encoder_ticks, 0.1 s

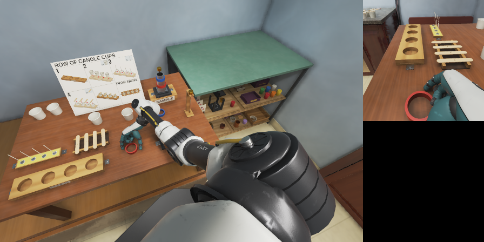R joints 35 9 50 57 -86 -42, 498 -146 14, -41 42 -81, 71 70 0, 51, tips 15 1 125, 15 92 126, 6 43 74, -10 40 66, -21 39 60. Torso joints 445. Base. Head -45 52. Camera 46 -57 721, 44 -43 -79, -70 -71 0
2443,2151,2622,2697,1073,1569,51,15,1,125,15,92,126,6,43,74,-10,40,66,-21,39,60,445,0,0,2048,1539,2637

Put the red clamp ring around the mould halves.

2441,2151,2626,2696,1073,1570,46,15,5,125,15,89,126,6,44,74,-10,40,66,-21,39,59,445,0,0,2048,1539,2637
